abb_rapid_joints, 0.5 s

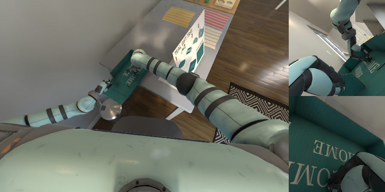R joints 65 -3 -60 46 60 -71 49, 505 117 812, -21 -12 -97, 83 50 -24, 0, tips 10 30 103, 18 36 103, 4 38 103. L joints -2 66 -46 118 -69 -37 136, 379 257 854, 63 -24 -74, -69 26 -68, 0, tips 13 -36 104, 18 -44 106, 4 -41 105. Torso joints 296. Base. Head 6 63. Camera 91 9 1400, 38 4 -92, 10 -100 -1
T_ROB_R: MoveAbsJ [64.9,-3.1,-59.9,45.6,60.4,-71.0,48.9], vmax, fine, tool0;
T_ROB_R: g_MoveTo 0.0;
T_ROB_R: Set_thumb [10.4,29.6,102.7];
T_ROB_R: Set_index [17.6,35.6,103.1];
T_ROB_R: Set_middle [3.6,38.4,103.2];
T_ROB_L: MoveAbsJ [-2.0,66.5,-46.3,117.5,-68.9,-37.1,136.2], vmax, fine, tool0;
T_ROB_L: g_MoveTo 0.0;
T_ROB_L: Set_thumb [12.5,-35.8,104.3];
T_ROB_L: Set_index [17.6,-43.8,105.5];
T_ROB_L: Set_middle [3.6,-40.8,104.8];
Set_torso [295.6];
Set_base [0.0,0.0,0.0];
Set_head [5.7,63.0];

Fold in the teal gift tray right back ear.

T_ROB_R: MoveAbsJ [64.5,-3.4,-60.2,44.8,60.1,-70.2,48.4], vmax, fine, tool0;
T_ROB_R: Set_thumb [11.6,31.3,102.2];
T_ROB_R: Set_index [18.2,40.2,104.4];
T_ROB_R: Set_middle [3.0,40.6,104.1];
T_ROB_L: MoveAbsJ [-6.4,64.2,-47.3,129.6,-58.9,-46.8,122.3], vmax, fine, tool0;
T_ROB_L: Set_thumb [12.6,-38.9,102.7];
T_ROB_L: Set_index [17.6,-41.7,104.5];
T_ROB_L: Set_middle [3.7,-40.2,105.0];
